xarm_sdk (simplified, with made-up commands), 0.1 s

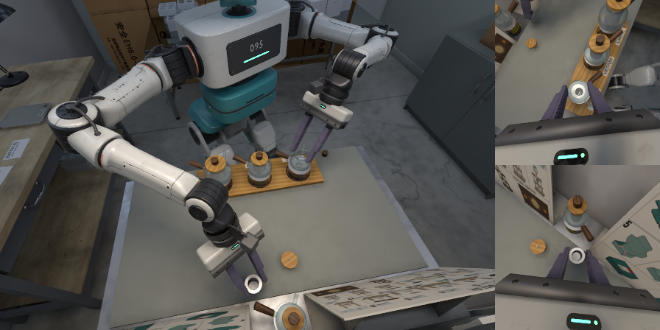R 602 -377 63, 47 1 -88, 3 -100 0, 40. L 424 -51 122, 3 -47 -88, -100 -6 0, 49. Base. Camera 692 -431 648, -51 34 -79, 61 79 -4
right.set_servo_cartesian([602.3, -377.1, 63.0, 179.8, -28.0, 1.8])
right.set_gripper_position(264)
left.set_servo_cartesian([424.3, -51.0, 122.1, 179.9, -27.8, -86.3])
left.set_gripper_position(325)
base.move(0.0, 0.0, 0.0)

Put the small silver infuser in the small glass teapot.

right.set_servo_cartesian([598.0, -369.8, 70.5, 179.8, -28.0, 2.5])
right.set_gripper_position(247)
left.set_servo_cartesian([424.4, -49.0, 135.6, 179.9, -27.8, -85.3])
